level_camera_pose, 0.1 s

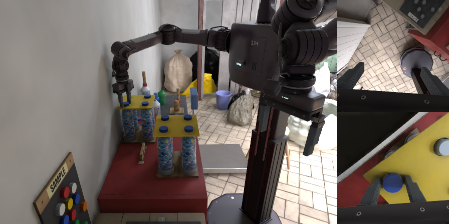R -249 467 1103, 0 100 0, 55 0 83, 47. L 263 293 452, 0 100 0, -48 0 88, 110. Base. Camera 1602, -2 43 90, 100 4 0
R438617526500600500555500583047 L566573363500600500452500588110 B500500500

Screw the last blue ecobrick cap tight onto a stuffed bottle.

R438615526
